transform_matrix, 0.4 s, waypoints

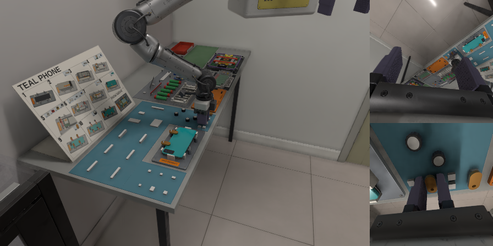R 154 -312 822, 0 0 -100, -82 57 0, 21. L 444 -66 1290, 0 0 -100, 0 -100 0, 94. Base. Camera 1007 -599 1413, -80 20 -56, 24 97 0
right matrix: -0.572 -0.820 0.002 0.154 -0.820 0.572 -0.003 -0.312 0.002 -0.003 -1.000 0.822; gripper: 0.021
left matrix: 1.000 0.000 0.000 0.444 0.000 -1.000 0.000 -0.066 0.000 0.000 -1.000 1.290; gripper: 0.094
base: 0.000 0.000 0.000

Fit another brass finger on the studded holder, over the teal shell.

right matrix: -0.572 -0.820 0.002 0.154 -0.820 0.572 -0.004 -0.312 0.002 -0.003 -1.000 0.825; gripper: 0.010
